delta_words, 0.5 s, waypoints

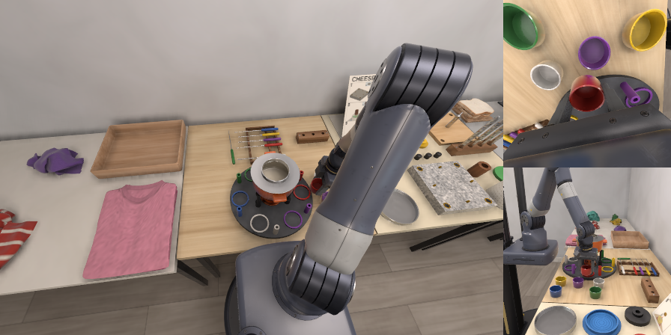R 261 688 404, -16 99 0, -2 -1 -100, 55. Base. Head -7 54. Camera 765, 0 81 58, 100 0 0

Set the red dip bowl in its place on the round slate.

R left 53 down 20 away 1 ccw 8 close 10 B500500500
